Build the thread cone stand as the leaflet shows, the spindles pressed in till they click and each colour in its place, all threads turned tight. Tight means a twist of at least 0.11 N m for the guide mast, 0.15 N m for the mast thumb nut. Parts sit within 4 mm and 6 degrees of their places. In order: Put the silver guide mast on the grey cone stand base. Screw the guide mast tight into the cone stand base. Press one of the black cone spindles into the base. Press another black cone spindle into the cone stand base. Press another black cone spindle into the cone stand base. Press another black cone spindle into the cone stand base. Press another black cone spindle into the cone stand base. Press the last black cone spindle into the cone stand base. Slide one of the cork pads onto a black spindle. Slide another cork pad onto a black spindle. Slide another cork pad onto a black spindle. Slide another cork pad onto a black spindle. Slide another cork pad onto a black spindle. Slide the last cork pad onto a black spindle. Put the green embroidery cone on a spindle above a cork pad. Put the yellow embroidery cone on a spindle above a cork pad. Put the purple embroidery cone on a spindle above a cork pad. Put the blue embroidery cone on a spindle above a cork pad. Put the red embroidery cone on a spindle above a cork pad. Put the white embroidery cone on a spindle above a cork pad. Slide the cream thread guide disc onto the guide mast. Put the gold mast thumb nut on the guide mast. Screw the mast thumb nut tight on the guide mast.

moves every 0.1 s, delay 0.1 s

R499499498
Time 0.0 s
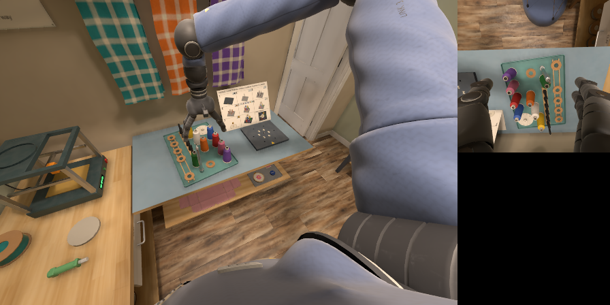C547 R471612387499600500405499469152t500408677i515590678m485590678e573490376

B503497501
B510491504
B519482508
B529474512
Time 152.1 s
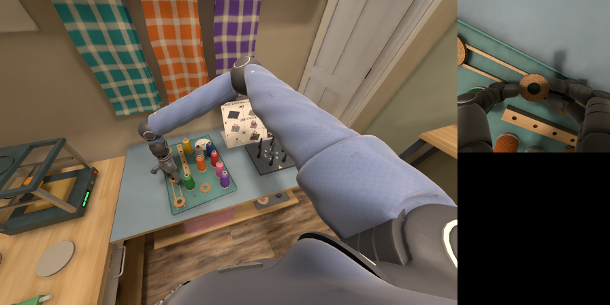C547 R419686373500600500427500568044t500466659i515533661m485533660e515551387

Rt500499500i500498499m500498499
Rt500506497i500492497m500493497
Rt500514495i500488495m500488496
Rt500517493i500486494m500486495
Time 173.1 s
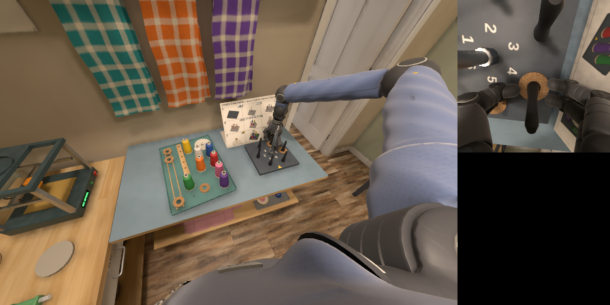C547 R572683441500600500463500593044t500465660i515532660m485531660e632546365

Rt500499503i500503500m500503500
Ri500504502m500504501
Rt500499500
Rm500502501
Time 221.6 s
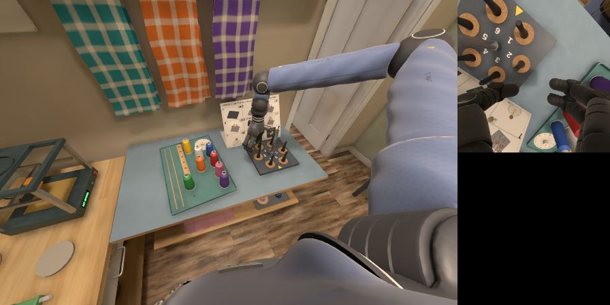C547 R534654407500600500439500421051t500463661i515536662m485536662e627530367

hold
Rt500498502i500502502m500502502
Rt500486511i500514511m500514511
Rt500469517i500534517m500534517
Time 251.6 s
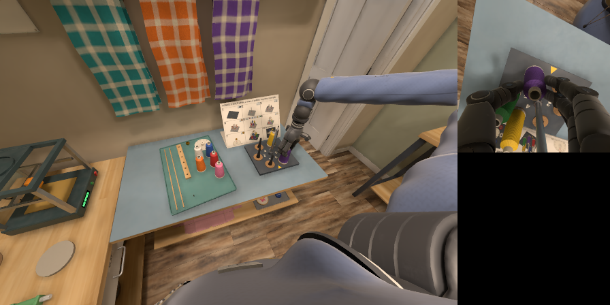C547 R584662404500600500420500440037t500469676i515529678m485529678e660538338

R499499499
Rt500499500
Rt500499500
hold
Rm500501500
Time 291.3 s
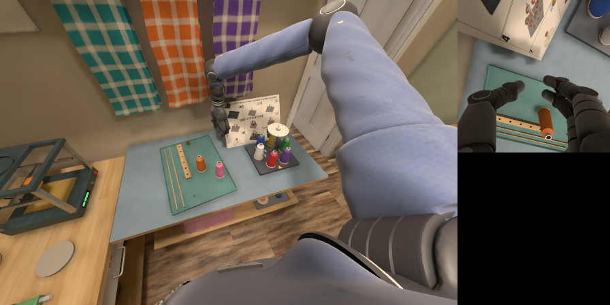C547 R481652436501600499569499427033t500471677i515527678m485527678e567519387

R462513506501481501500
R463514505501481500500
R463514505501481500500
R463514505501481501500
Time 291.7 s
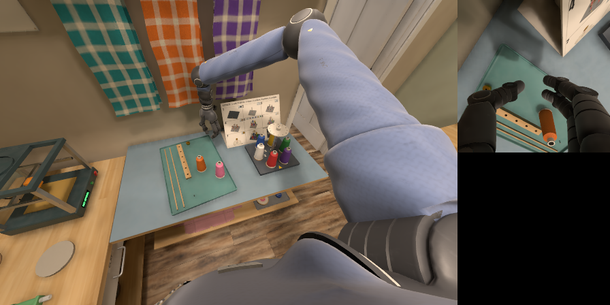C547 R465659439501600499587499450033t500471677i515527678m485527678e550523388

R463514505501480501500e462517501
R464514506501481500500e462524501
R463514506501481500500
R463514505501481500500
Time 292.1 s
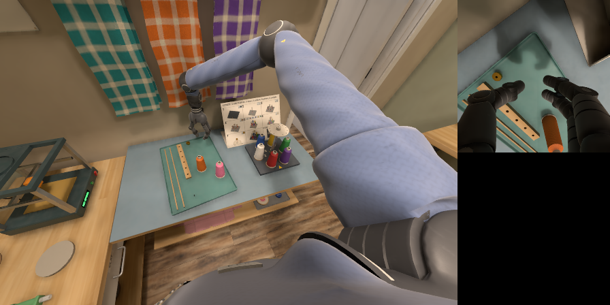C547 R450666442501600499598499478033t500471677i515527678m485527678e532530388

R462513505501481501500e457521495
R462514505501481501500e461529495
R464514505501481500500
R468513505501482500500
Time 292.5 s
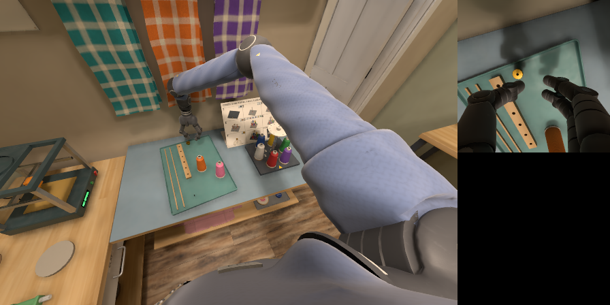C547 R434673445500600499600500507033t500471677i515527678m485527678e515539386

R472510503501485501500e467524491
R484505501501492501500e483523495
hold
R501498499
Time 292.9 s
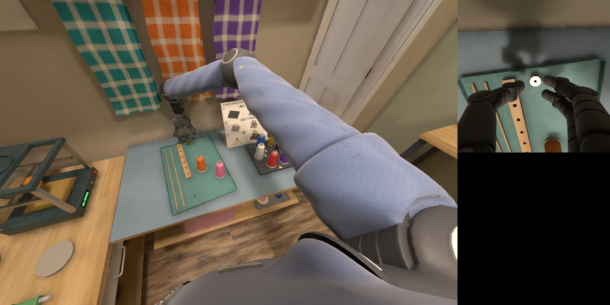C547 R427675446500600500598500521033t500471677i515527678m485527678e508544384

hold
hold
hold
hold
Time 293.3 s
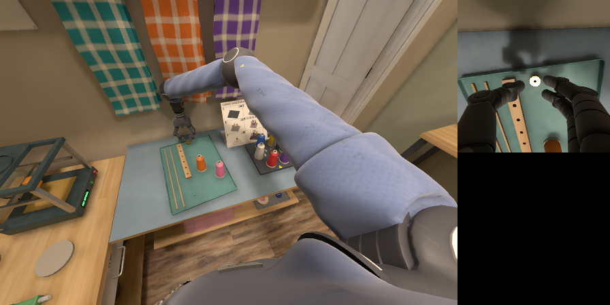C547 R426675446500600500598500521033t500471677i515527678m485527678e508543384

R500500498
hold
hold
hold
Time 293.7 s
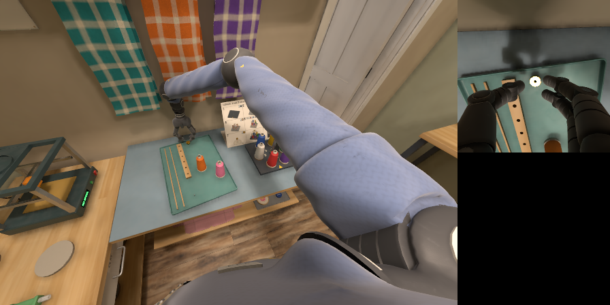C547 R426675446500600500598500521033t500471677i515527678m485527678e508544384

hold
hold
hold
hold
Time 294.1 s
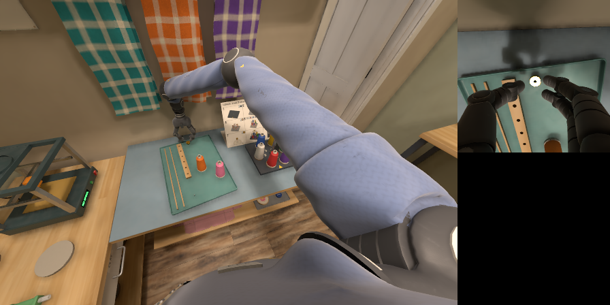C547 R426675446500600500598500521033t500471677i515527678m485527678e508544384

hold
hold
hold
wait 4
R499509498
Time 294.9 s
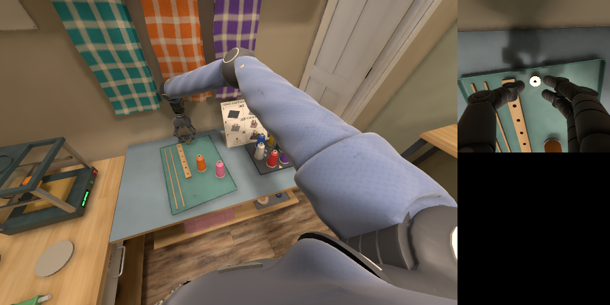C547 R426675446500600500598500521033t500471677i515527678m485527678e508544384

R499519498
R499520499
R499513500
R499506498
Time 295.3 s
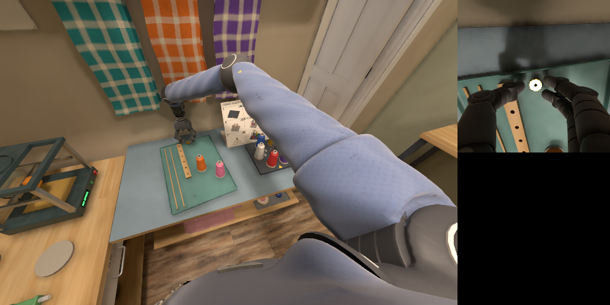C547 R426682446500600500598500521033t500471677i515527678m485527678e506549383

hold
hold
Rt500504500i500497500m500497500
Rt500505500i500496500m500496500
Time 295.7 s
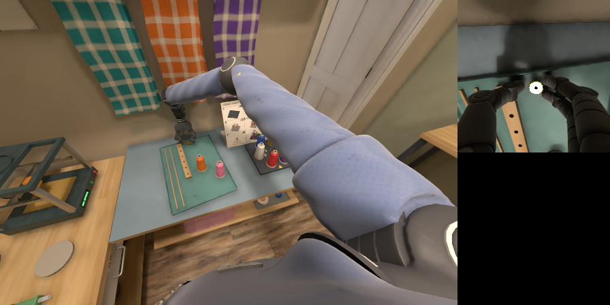C547 R426683446500600500598500521033t500471677i515527678m485527678e506549384

Rt500505500
Rt500505500i500496500m500496500
Ri500496500m500496500
Ri500496500m500496500
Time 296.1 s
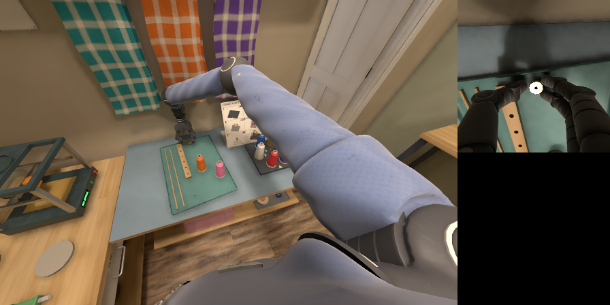C547 R426684446500600500598500521022t500478677i515522678m485523678e506549384

Rt500504498
Rt500510496i500494498m500494498
R500497498t500512495i500493497m500492497
R504486497t500509497m500493497
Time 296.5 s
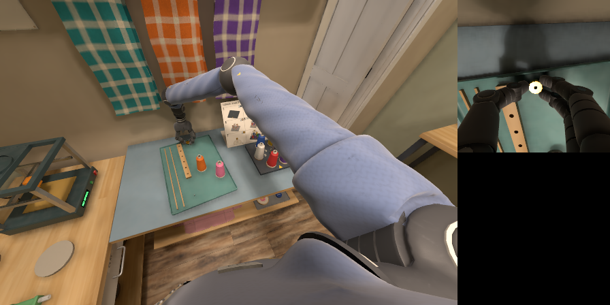C547 R426683446500600500598500521016t500481675i515520678m485520678e506549384

R510474497i500493498m500493498
R525470494500499500500t500509497i500492498
R539472491500497499500
R546474490499497499500m500493498
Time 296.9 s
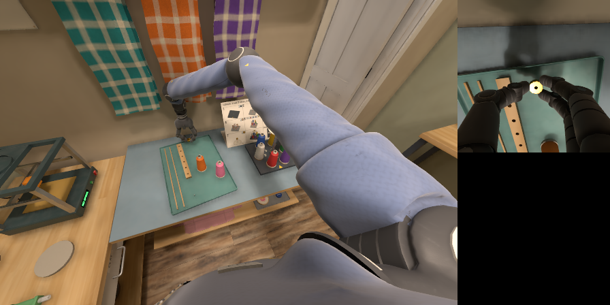C547 R434674444500600501598500522015t500482675i515520678m485520677e520538387

R547476489499497500500
R548477489499497500500
R548477489499496499500
R548477489499496499500t500508498m500494498
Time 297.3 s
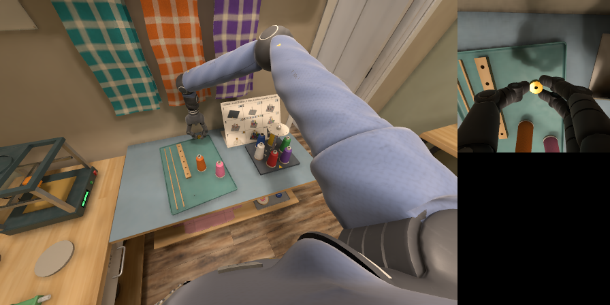C547 R456662440500600501596500528015t500482675i515519678m485520677e542527389

R548477489499497499500t500507498i500493498
R548477489499497500500i500494498
R548477489499497500500t500506498i500495498m500495498
R548477489499496499500t500505498i500496498m500496498e541482492
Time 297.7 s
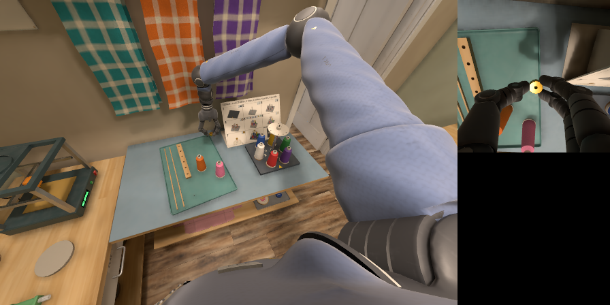C547 R474654436499600501595500532015t500481676i515519678m485520677e565518387

R547477489499496499500t500504498m500497499e542484490
R546476489499497499500e548498491
R547477489499497499500t500506498i500495498m500496499e550503490
R548477489499497500500t500509497i500493498m500494498e545496487
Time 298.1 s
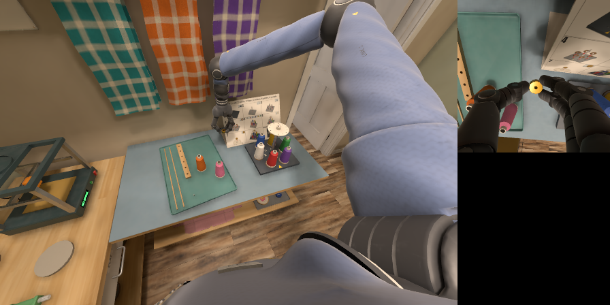C547 R498643431500600501593500537016t500481676i515519677m485520677e586514382

R547477489499497499500t500510497i500492498m500493498e542490484
R546476489499496499500e539490483
R546477489499496499500t500508497e540491481
R547477489499497499500t500507497i500493497m500494498e541492479
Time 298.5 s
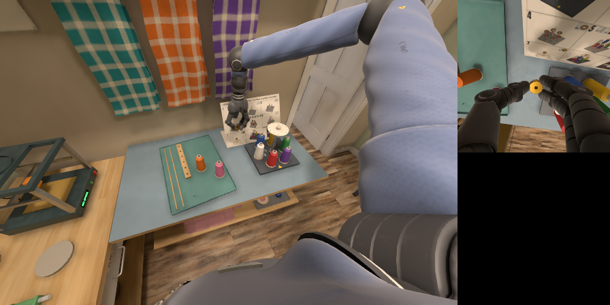C547 R518634427500600501591500542015t500482676i515519678m485520677e606509373

R548477489499497499500t500505498i500495498m500495498e540494478
R548476490499497499500i500496499m500496499e540494476
R547476490499497499500t500505499i500496499
R546476489499496499500t500505498i500495498
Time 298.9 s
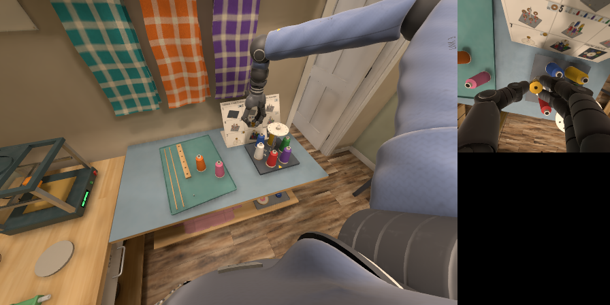C547 R536625423500600501589500546016t500481676i515520678m485520677e624506362

R547477489500496499500
R547477489500497499500t500504498i500496498m500497499
R546477490499497499500e532499473
R538480491499497499500t500505499i500496499m500496499e523494477
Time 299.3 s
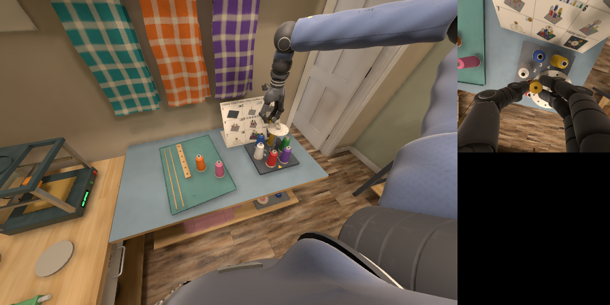C547 R557616419499600501586500551016t500481676i515519677m485520677e641506349

R527484493t500507497i500494498m500495498e516496483
R514491496t500508497m500494498e507499492
R504496499i500493498
hold
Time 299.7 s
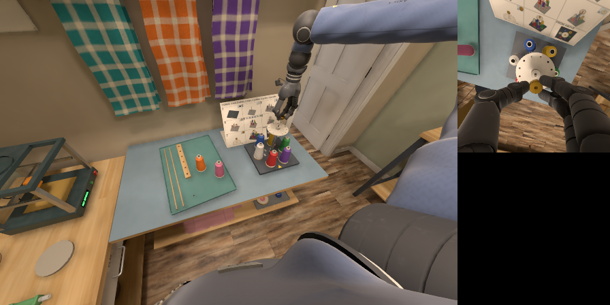C547 R567611417500600500585500553015t500481676i515520677m485520677e645505344

Rt500507498
hold
hold
R500497498i500494499
